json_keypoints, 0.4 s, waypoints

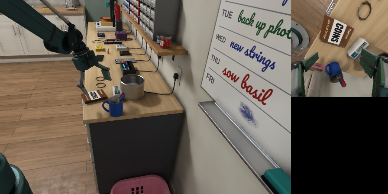R 675 53 110, 20 -24 -95, 96 -13 23, 153. Camera -28 -674 676, 73 42 -54, 52 -85 5
{"arm": {"points": [651.6, 81.6, 223.9, 591.7, 64.4, 89.7, 758.5, 42.1, 129.7]}}

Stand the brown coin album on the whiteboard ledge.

{"arm": {"points": [667.8, 80.8, 207.4, 605.6, 131.1, 80.1, 771.8, 61.7, 100.4]}}
